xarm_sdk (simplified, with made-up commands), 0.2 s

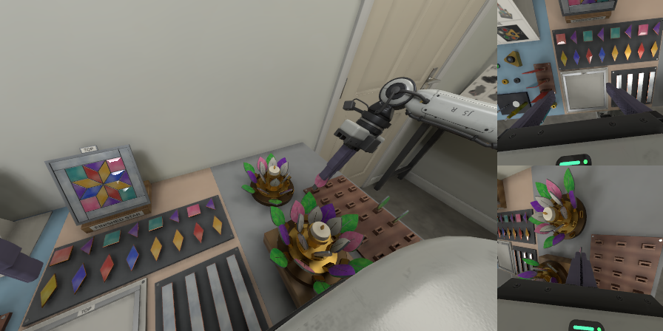R 368 -415 116, 8 42 -90, -16 -89 -43, 2. L 350 270 219, 0 0 -100, 0 -100 0, 128. Base. Camera 146 -37 478, 67 -33 -66, -44 -90 0
right.set_servo_cartesian([368.1, -414.7, 116.1, -154.5, 0.0, -10.2])
right.set_gripper_position(15)
left.set_servo_cartesian([350.2, 269.6, 218.9, 180.0, 0.0, 0.1])
left.set_gripper_position(850)
base.move(0.0, 0.0, 0.0)

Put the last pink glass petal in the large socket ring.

right.set_servo_cartesian([411.1, -399.1, 109.7, -150.6, -0.6, -24.8])
right.set_gripper_position(1)
base.move(-0.1, 0.1, 0.0)
